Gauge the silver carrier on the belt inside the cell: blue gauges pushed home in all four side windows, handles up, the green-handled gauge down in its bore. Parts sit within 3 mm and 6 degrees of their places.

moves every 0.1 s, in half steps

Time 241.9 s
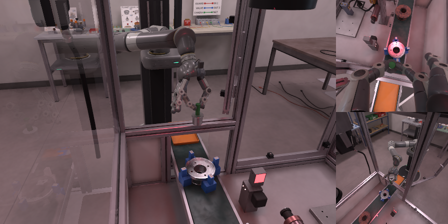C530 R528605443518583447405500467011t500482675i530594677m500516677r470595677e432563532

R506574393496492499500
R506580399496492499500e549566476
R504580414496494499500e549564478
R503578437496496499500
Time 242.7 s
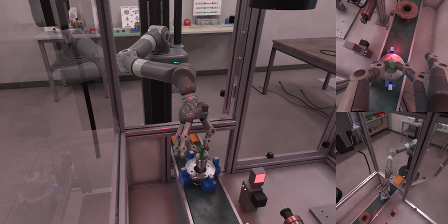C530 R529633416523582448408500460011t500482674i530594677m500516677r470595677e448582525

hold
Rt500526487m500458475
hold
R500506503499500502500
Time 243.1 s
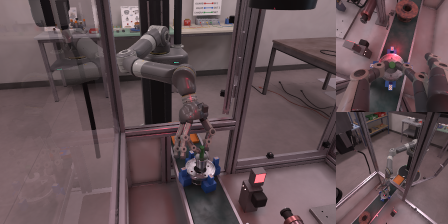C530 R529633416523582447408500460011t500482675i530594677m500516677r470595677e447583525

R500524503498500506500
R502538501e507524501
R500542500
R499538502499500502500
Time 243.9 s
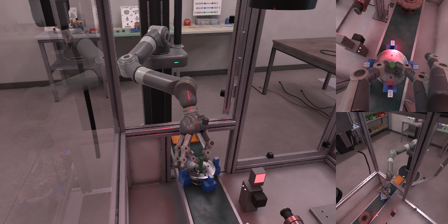C530 R529647416520582446408496460011t500482675i530594677m500516677r470595677e449589526

R499508502
R502506501
R500502500
R499500502
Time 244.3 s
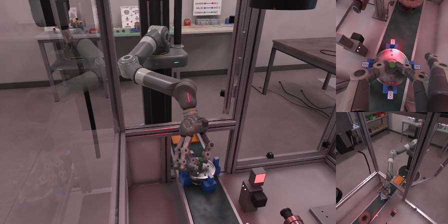C530 R529649416520582446408496460011t500482674i530594677m500516677r470595677e449590526

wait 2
R500502500t500520491m500467483
Rt500507498m500488496
R500500500t500499500m500501500
Rt500498500m500502500
Rt500497500m500503500
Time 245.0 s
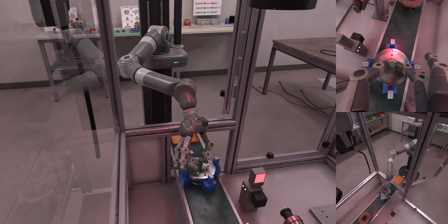C530 R529649416520582446408496460015t500480675i530594677m500518678r470595677e449590526

Rt500496500m500503500
Rt500493500i500515492m500506500r500515492
R500496500i500517491r500519489
R502476501t500496501i500517490r500519489e498492499
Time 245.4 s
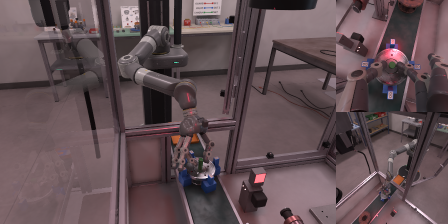C530 R529649416520582446408496460026t500474675i530605672m500523678r470605671e449590526

R502456501t500496501i500515490m500505500r500516489e497484497
R499440504t500488501i500512491m500512500r500512490e495474496
R497436510501502498500t500487500i500511491m500513500r500508493e488466498
R494444532501504498500r500504496e476470504
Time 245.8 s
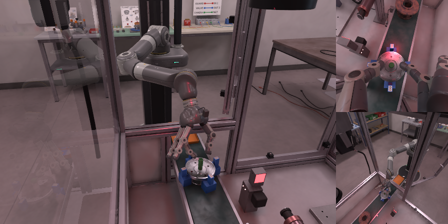C530 R529637417520582446408496461044t500466676i530621661m500533678r470620661e447584526

R492458556503506500500r500505496e459474515
R487458581503510500500i500502498e448474522
R485456602503514500500e441464527
R483454611504514498500e442458529
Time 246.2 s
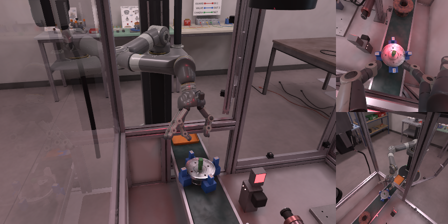C530 R526627434516582445405497468055t500460676i530624657m500538678r470624658e436578530

R482454612506514499500e446452530
R483454611506514499500e454444527
R484456609506514499500e461436528
R486462595506512499500e472440524
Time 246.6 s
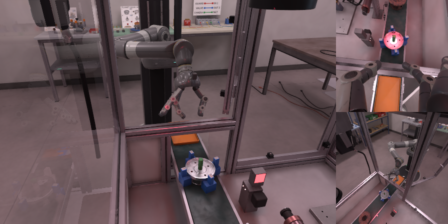C530 R522617458512583445402500479055t500460676i530624657m500538678r470625657e425567537

R487468575504508501500e481448520
R492478550504506501500e488460514
R496486533e496474507
R498494514503502500500
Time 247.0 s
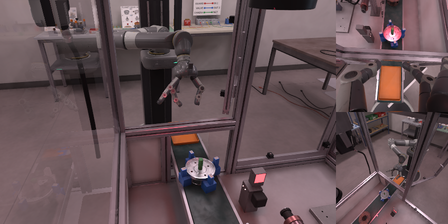C530 R520611471509583446401500484055t500460676i530624657m500538678r470625657e421559541

R499498504
hold
hold
hold
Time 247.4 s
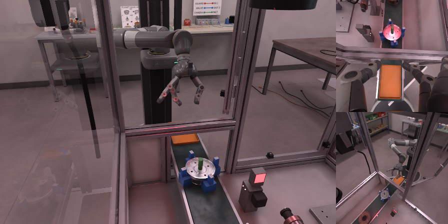C530 R520611471509584446401500484055t500460676i530624657m500538678r470625657e421558541

hold
hold
hold
hold
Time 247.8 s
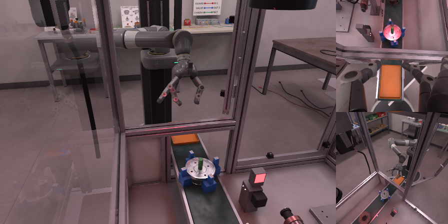C530 R520611471509584446401500484055t500460676i530624657m500538678r470625657e421558541

hold
hold
hold
hold
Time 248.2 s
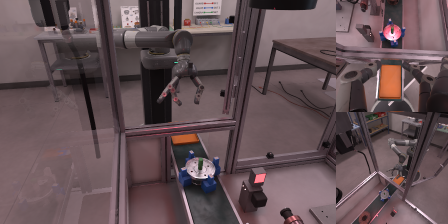C530 R520611471509584446401500484055t500460676i530624657m500538678r470625657e421558541

done
